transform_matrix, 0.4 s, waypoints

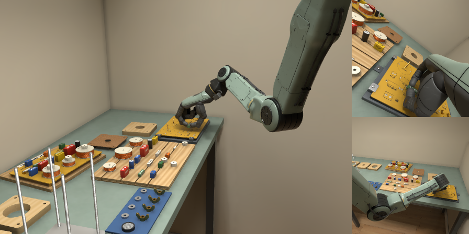R 555 -324 37, 13 1 -99, 99 6 13, 0, tips 22 44 128, 24 69 130, 8 53 78, -13 50 70. Camera 57 906 503, 39 -87 -30, -91 -41 -1
matrix: -0.059 0.990 0.125 0.555 0.998 0.058 0.010 -0.324 0.002 0.126 -0.992 0.037; gripper: 0.000; thumb: 0.022 0.044 0.128; index: 0.024 0.069 0.130; middle: 0.008 0.053 0.078; ring: -0.013 0.050 0.070

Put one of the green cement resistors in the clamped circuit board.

matrix: -0.066 0.990 0.123 0.555 0.998 0.066 0.000 -0.323 -0.008 0.123 -0.992 0.030; thumb: 0.023 0.046 0.127; index: 0.025 0.066 0.129
